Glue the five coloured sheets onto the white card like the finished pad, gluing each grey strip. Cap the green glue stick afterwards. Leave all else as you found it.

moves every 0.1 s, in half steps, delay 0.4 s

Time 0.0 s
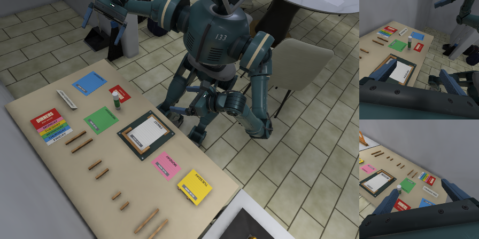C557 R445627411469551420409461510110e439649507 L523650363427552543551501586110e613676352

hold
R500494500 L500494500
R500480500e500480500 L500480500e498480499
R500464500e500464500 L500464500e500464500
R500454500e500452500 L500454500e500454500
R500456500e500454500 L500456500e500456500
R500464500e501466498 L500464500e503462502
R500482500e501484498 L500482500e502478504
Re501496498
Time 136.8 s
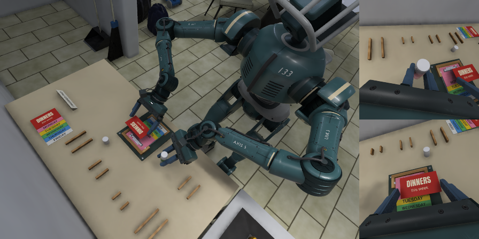C557 R488687350454574450428501569104e506640454 L509676310430567474466500594022e604613283

hold
hold
hold
hold
R498500499
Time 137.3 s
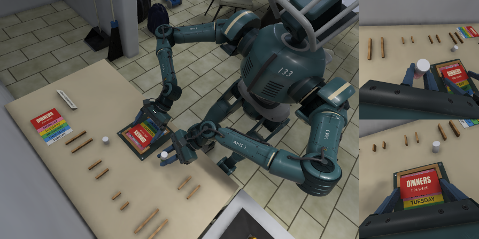C557 R491692344454574450428501569104e506644446 L509676310430567474466500594022e604613283

R495502496
R492504492499498502500
R491506492
R492508494
R496510494
R497510497
R496508498
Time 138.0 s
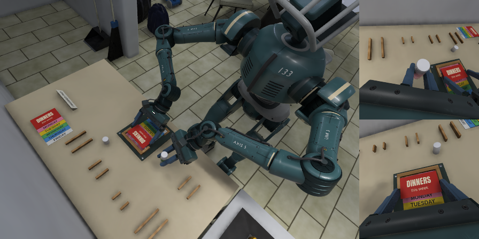C557 R490692343454573450427501568104e506644446 L509676310430567474466500594022e604613283

R498506499
hold
hold
hold
hold
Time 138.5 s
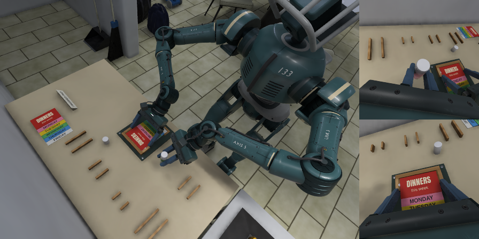C557 R489694342454573450427501568104e506645445 L509676310430567474466500594022e604613283

R502502501500500500506
Re498494499
R500502500
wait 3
R498490499
R496480498500500500481
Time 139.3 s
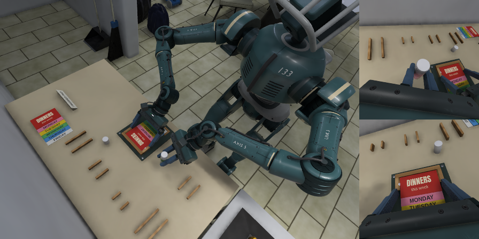C557 R489695342454573450427501568110e506645445 L509676310430567474466500594022e604613283

R483470499499500502500
R464464497499500502460
R439468495496500505460
R423476492492500508466
R414490493492500509500
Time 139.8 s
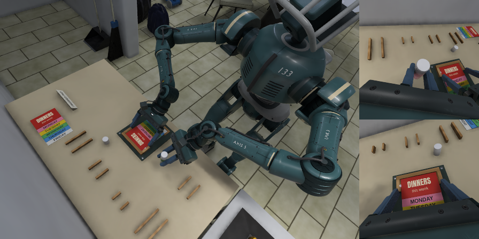C557 R488692342454573449427501568102e506644445 L509676310430567474466500594022e604613283

R416500492492502509500
R431514494493502506500
R447520496496500505500
R466520498
R481514498
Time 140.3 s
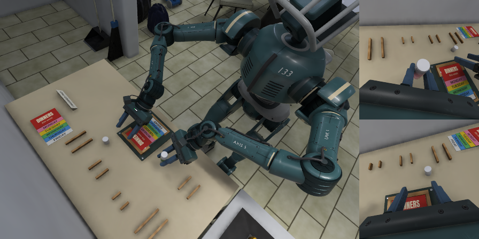C557 R470686340449567446427500568057e505641445 L509676310430567474466500594022e604613283

R492508499
hold
hold
hold
hold
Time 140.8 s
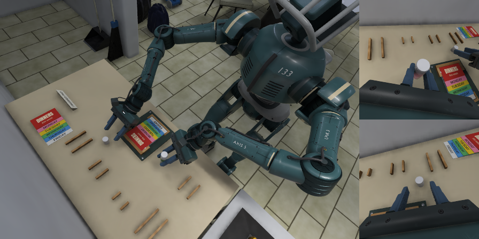C557 R459690339447564444427500569055e505642443 L509676310430567474466500594022e604613283

R496502498
R492506494
R488512488
R485516485
R485518485
R485518485
R489514486
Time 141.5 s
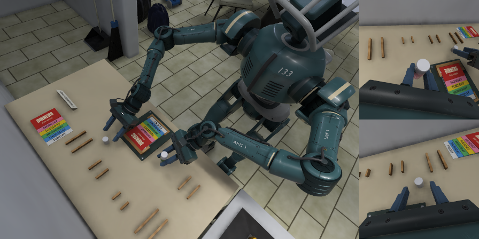C557 R458691338447564444427500569055e505643442 L509676310430567474466500594022e604613283

R490512489
R492508492
R495506496
hold
R498502499
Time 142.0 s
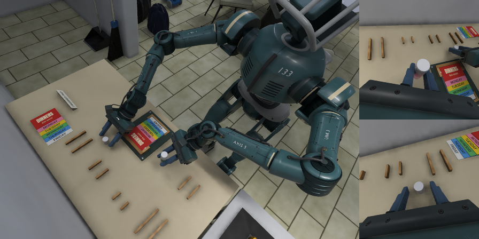C557 R454696334447564444427500569055e506644436 L509676310430567474466500594022e604613283

R498500499500500500460
R500500500500500500460
R502498501500500500460
R500500500500500500460
hold
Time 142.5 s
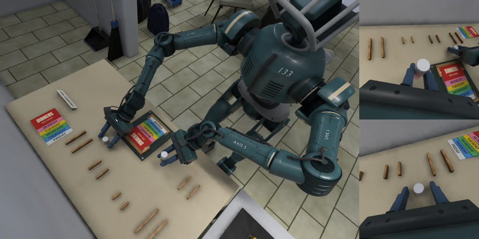C557 R453697333447564444427500569054e506645434 L509676310430567474466500594022e604613283

hold
hold
hold
R500492500 L500498500505500502500
R502484501 L503494503511498505500
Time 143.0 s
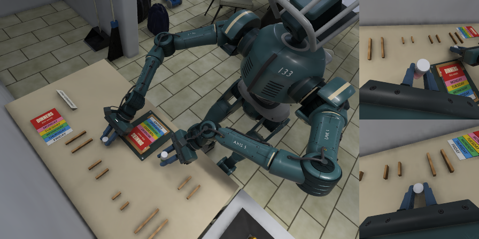C557 R453697333447564444427500569023e506645434 L509676310430567474466500594022e604613283

R506470501496500498500 L505488509518496510500
R513464501492502494500 L506484511524496515500
R523462503485504489500 L509484510530496517500
R535464504479506484500 L509482510532496516500
R541468507473506482500 L508480512532496516500
R542468508471506481500 L507480514531496518500
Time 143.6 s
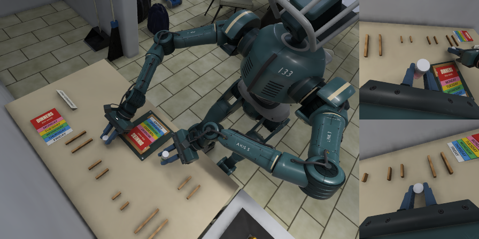C557 R454692333448564443427502569023e505644435 L510674312427566480464489593022e607614281

R545468507469508480500 L508482512531494518500
R546468505469508480500 L509480510531494518500
R545470507471506481500 L508480512531496518500
R543468506471506481500 L508480512532496516500
R543468506469506480500 L509480510532496516500
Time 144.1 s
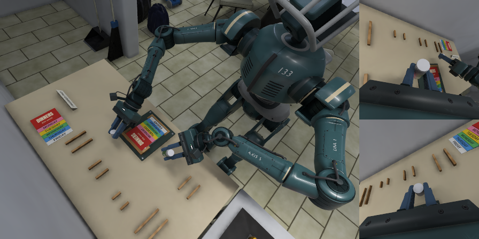C557 R464683335454558433434528569023e506644445 L512669315418557495465457583022e616620276

R545468507469506480500 L509478510530496517500
R545468507471508481500 L509480510531494518500
R543468506471508481500 L509478510531494518500
R542468508471506481500 L509480510531496518500
R544468508469506480500 L510478511531496518500
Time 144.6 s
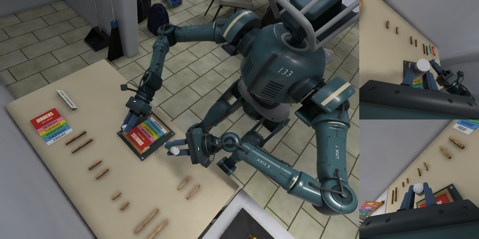C557 R476674337460546421447558561023e508648455 L514664318410544506470430565022e625629273

R544468509470508478500 L511478509531494518500
R542466508472508479500 L509478508531494518500
R543466506471506481500 L509480508532496516500
R545468507471506481500 L509478508532496516500
R544468508469506480500 L509478508530496517500
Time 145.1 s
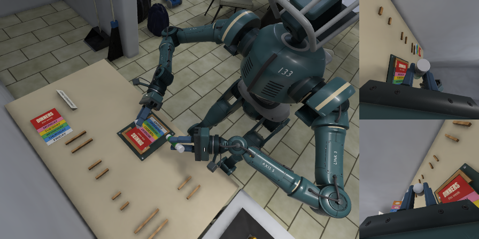C557 R488665340462531413464582545023e513655462 L517658321404526511481410539022e632642273

R544466509469508480500 L509480508528494517500
R542466508471508481500 L508484508525496513500
R542468508471508481500 L505488504518498510500
R539474502474506484500 L502492501508498506500
R536480494481504488500
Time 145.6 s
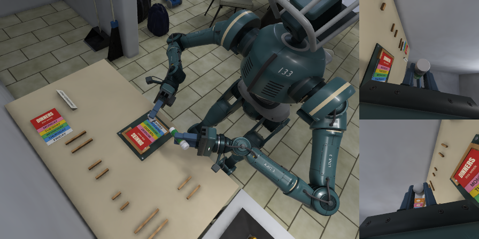C557 R500656342460514409484596522023e521665465 L519652323401507512494401511022e638656277

R531488483490502493500 L500500500502500501500
R526494476495500498500
R519498478498500499500
R511500485
R505500493
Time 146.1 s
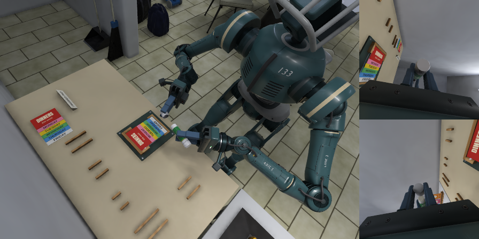C557 R510648343456501410499600501023e532678462 L520649324401500510500400500022e639664282

hold
R501500498
hold
hold
hold
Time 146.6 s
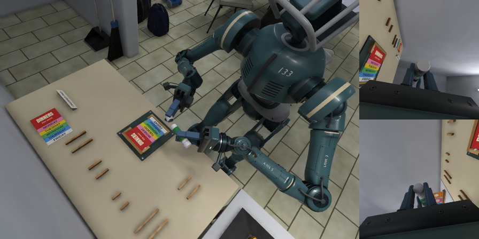C557 R514648339456500410500600500023e534682455 L520650324401499510500400499022e639664282

R501500498
R504500495
R507500490
R509500484
R509500484502500501500
R508500486
R505500489
R500500489
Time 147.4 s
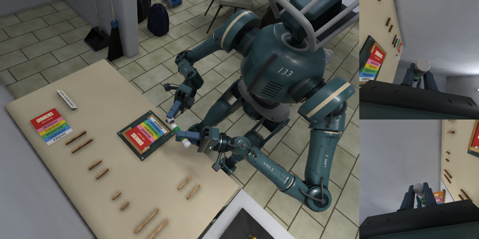C557 R515648337456500410500600500023e534683454 L520650324401499510500400500022e639664282

R497500492
R496500494500496500500
R496500494500492500500
R495500496500488500500
R496500494500482500500 L503500503
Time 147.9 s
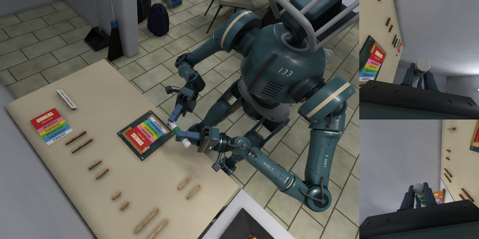C557 R516648334456500410500600501023e534684449 L520650323401499510500400499022e639664282

R496500494500480500500
R500500496500480500500
R502500496501484498500
R503500497500488500500
R507500494500490500500
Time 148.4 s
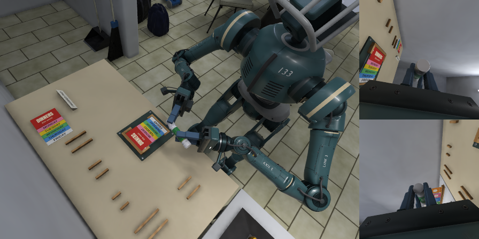C557 R515648332467500406499600500023e530680452 L520650323400499509500400499022e639664282

R508500492
R510500491500496500500
R507500494
R507500494
hold
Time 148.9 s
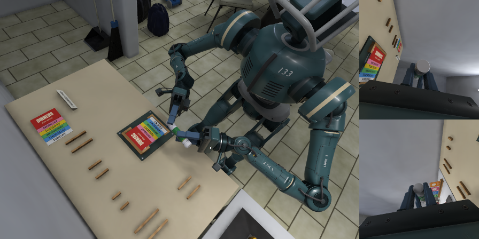C557 R516648331477500403500600500023e524673456 L521650323400499510501400499022e639664282

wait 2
R505500498
R506500496 L495500507
R509500495 L494500508500502500500
R510498491500496500500 L493498510
R513498490 L492498514
R516498489 L490498518500504500500
R519500486 L489500519
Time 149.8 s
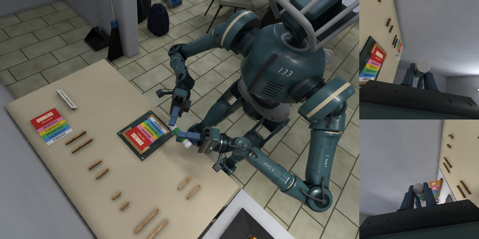C557 R517648330478500402499600501023e524673455 L521650323401500510500400500022e640664282

R521500483499494497500 L489500521
hold
R522498484 L489498526500506500500
hold
R522498484500492500500
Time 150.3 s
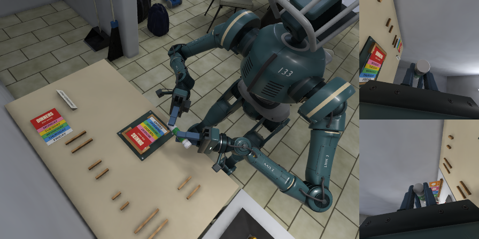C557 R517648330477501403499600501023e524674454 L520650323401500510500400500022e640663281

hold
hold
R522498485498494499500 L490498524
R519498486 L490498522
R517498490 L495498517502504501500
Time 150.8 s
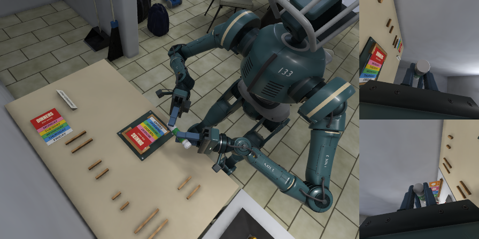C557 R517648330478501402500600501023e523673454 L520650323401500510500400500023e640663281

R513498495500496500500 L497498512502502501500
R507498499500498500500 L499498508502500501500
R502500501498500499500 L499500502
R499500502 L499500497500498500500
hold
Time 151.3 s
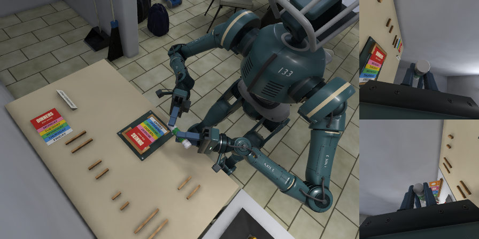C557 R517648330478501402499600501023e523673454 L521650323401500511500400500023e640663281

R498498504500502500500 L502500496
L502500496
hold
hold
L500500496500496500533
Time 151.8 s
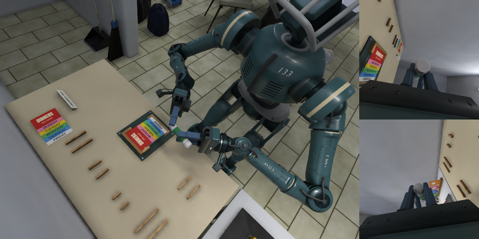C557 R517648330479500402500600501023e523673455 L521650323401500511500400500023e640663281

hold
hold
R500500500
hold
hold
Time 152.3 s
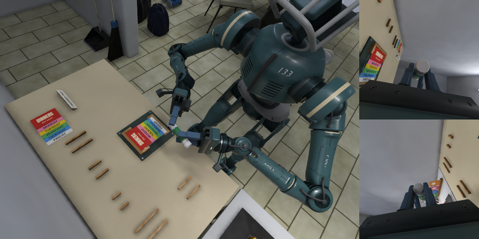C557 R517648330478501402500600501023e523673455 L521650323400500510500400500032e640663281

hold
hold
L512500499
L523500497500500500505
L540500493
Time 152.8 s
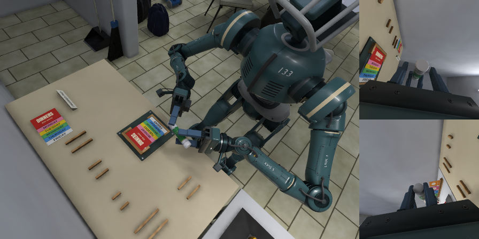C557 R517648330478501402500600501023e524673455 L521650323400500509500400500056e640664282

R497502503502500501500 L549500487500498500516
R486504511508502506500 L548496466500494500500
R476508520515502511500 L540494443500488500511
R465512526522500514500 L526492426500484500500
R454514535529500519500 L515490421500482500500
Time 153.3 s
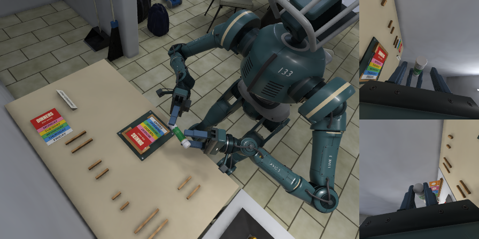C557 R517648331478501402500600501023e524673455 L527650322400500509500400500065e645663281

R450516539532502521500 L508492438500486500500
R449516541532502521500 L503496462500490500500
R450516539531502520500 L501498483
R450516539531502520500
R449516541532502521500 L500500500
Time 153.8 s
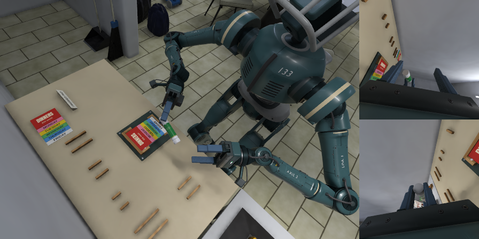C557 R508651337476516404486597520023e517661462 L535648305400500497500400500080e658658279

R449516541532502521500
R449516541532502521500
R449514541532502521500
R449514541532502521500
R452514540531502520500
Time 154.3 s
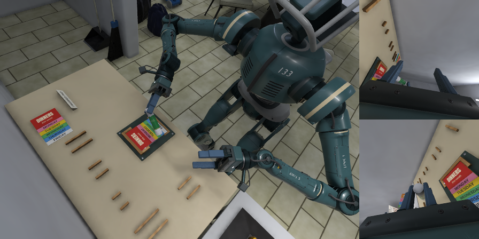C557 R495656348469538413469583547023e512644470 L535647302400500494500400500080e660658279

R449514541531502520500
R448514543532502521500
R448514543532502521500
R449512541532502521500
R448512543532502521500
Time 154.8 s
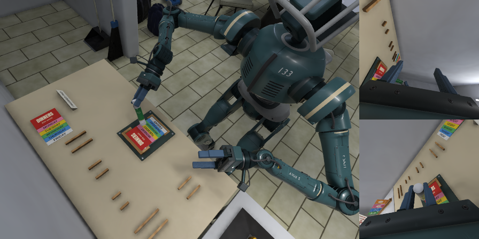C557 R481660358458554427456558569023e512636473 L535647302400500494500400500080e660658279

R450512544530502522500
R451514542530502522500
R455516539529502519500
R464524528522502514500
R476532520516502509500
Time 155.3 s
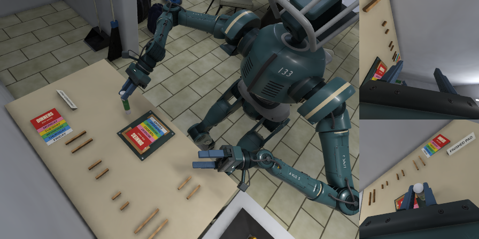C557 R467664370445563446448525582023e511633474 L535647302400500494500400500080e660658279

R486540511508500506500
R496540505
R500534500
R501524498
R501514498
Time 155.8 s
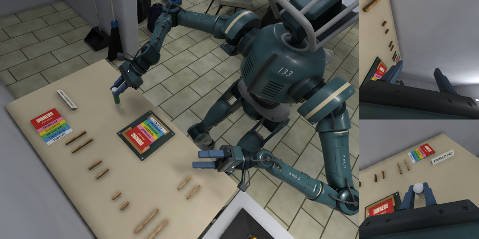C557 R457670378435565460448501585023e511634473 L535647302400500494500400500080e660658279

R500508500
hold
hold
R500502500500500500537
hold
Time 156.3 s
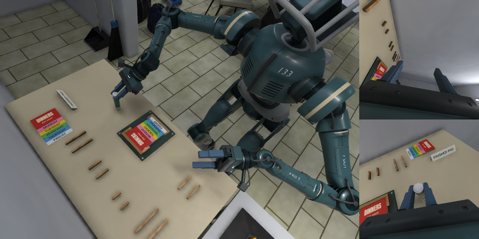C557 R457677378435564460448500585023e511636473 L535647302400500494500400500080e660658279

hold
hold
hold
hold
hold
hold
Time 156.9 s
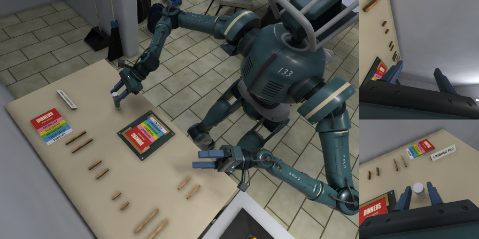C557 R457678378435564460448500585044e511636473 L535647302400500494500400500080e660658279

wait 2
R505494504
R512488507500500500503
R522478514
R530470517500500500513
R534458522
R536448522500500500508
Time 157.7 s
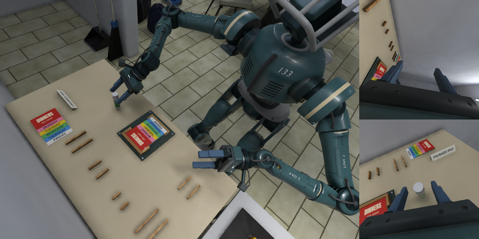C557 R458677378435564460448500585060e512636473 L535647302400500494500400500080e660658279

R535440520
R531438518
R524452515
R516468509
R507484503
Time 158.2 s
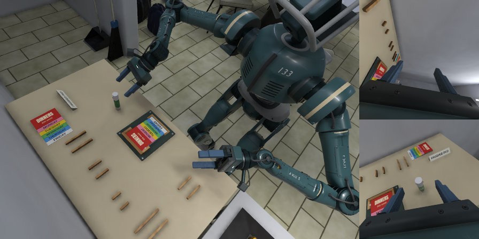C557 R466666383435564459447500585080e514632480 L535647302400500494500400500080e660658279

hold
hold
hold
hold
hold
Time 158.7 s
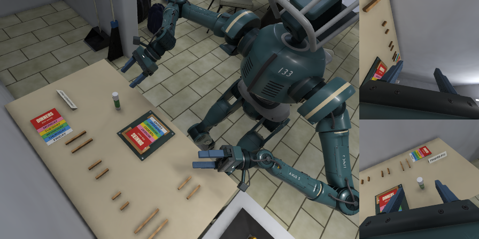C557 R471657386435564460447500585080e516628483 L535647302400500494500400500080e660658279

hold
hold
hold
hold
hold
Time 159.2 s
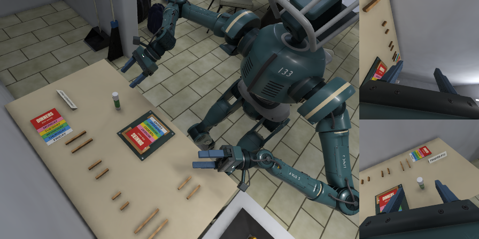C557 R471657386435564460447500585080e516628483 L535647302400500494500400500080e660658279

hold
hold
hold
hold
hold
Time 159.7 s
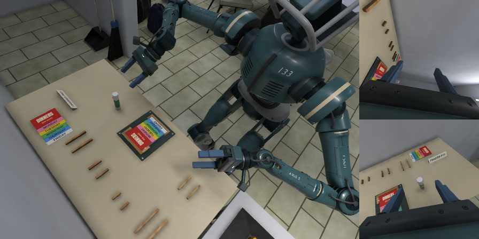C557 R471657386435564460447500585080e516628483 L535647302400500494500400500080e660658279

done
